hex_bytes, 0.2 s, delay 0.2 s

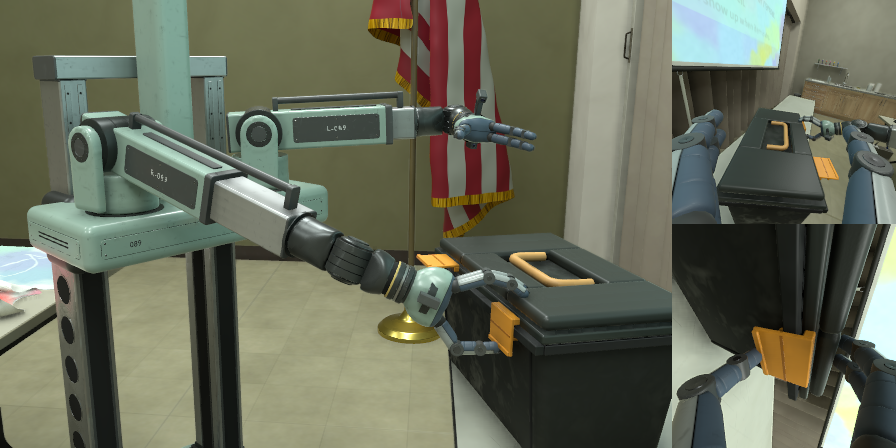R 242 383 954, 91 38 -14, 40 -92 6, 79, tips 0 -33 144, 12 65 145, -12 62 145. L 316 148 1368, 16 7 -99, -98 -11 -16, 126, tips 0 75 145, 12 -74 147, -12 -74 147. Camera 578, 0 23 97, 100 1 0

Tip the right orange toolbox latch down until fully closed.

7F88087FC7F17EE80980380080080080080D803800800800800800800800800800000800800800800800800800800800
